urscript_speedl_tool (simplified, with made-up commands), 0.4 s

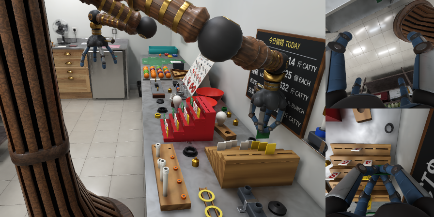R 438 454 863, 1 100 1, 78 0 -63, 6, tips 0 -13 178, 12 -1 179, -1 13 178, -13 1 178. L -413 324 1501, 0 100 0, 50 0 -87, 195, tips 0 110 179, 110 0 179, 0 -110 179, -110 0 179. Base. Camera 602, 1 39 92, 100 -2 0

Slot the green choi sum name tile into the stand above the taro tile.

right: speedl(in_tool([0.054, -0.191, -0.167, -0.02, -0.01, -0.84]), a=5)
right: rq_move(255)
right: set_thumb([0.000, 0.000, 0.000])
right: set_index([0.000, 0.000, 0.000])
right: set_middle([0.000, 0.000, 0.000])
right: set_ring([0.000, 0.000, 0.000])
left: speedl(in_tool([0.000, 0.000, 0.000, 0.00, 0.00, 0.00]), a=5)
left: rq_move(0)
left: set_thumb([0.000, 0.000, 0.000])
left: set_index([0.000, 0.000, 0.000])
left: set_middle([0.000, 0.000, 0.000])
left: set_ring([0.000, 0.000, 0.000])
set_base([0.000, 0.000, 0.000])
